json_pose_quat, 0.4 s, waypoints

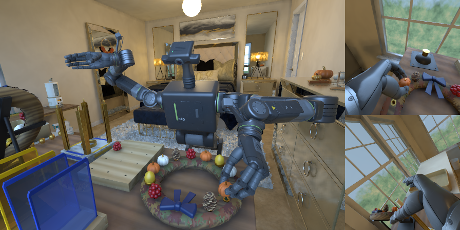R 431 -382 397, 98 2 -18, 5 -99 15, 96, tips 15 -12 123, 21 106 124, 4 106 125, -13 107 122, -28 104 102. L 620 235 73, 38 -52 -77, -81 -59 0, 20, tips 15 -27 124, 24 -62 125, 6 -63 125, -10 -43 56, -22 -42 51. Base. Camera 992 247 357, -89 -36 -27, -36 93 -4
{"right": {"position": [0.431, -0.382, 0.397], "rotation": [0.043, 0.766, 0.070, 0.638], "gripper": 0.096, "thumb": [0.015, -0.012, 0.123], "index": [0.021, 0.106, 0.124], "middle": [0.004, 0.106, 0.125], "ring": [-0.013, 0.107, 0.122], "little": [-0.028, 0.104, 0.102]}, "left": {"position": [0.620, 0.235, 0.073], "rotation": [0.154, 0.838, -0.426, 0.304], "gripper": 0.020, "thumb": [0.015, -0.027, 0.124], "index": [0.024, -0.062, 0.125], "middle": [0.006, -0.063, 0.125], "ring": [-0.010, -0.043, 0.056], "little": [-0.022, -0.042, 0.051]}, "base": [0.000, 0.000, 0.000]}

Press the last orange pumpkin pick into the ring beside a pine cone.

{"right": {"position": [0.431, -0.381, 0.397]}, "left": {"position": [0.620, 0.235, 0.061], "gripper": 0.005, "thumb": [0.016, -0.046, 0.119], "index": [0.022, -0.054, 0.123], "middle": [0.006, -0.052, 0.121], "little": [-0.022, -0.041, 0.051]}}
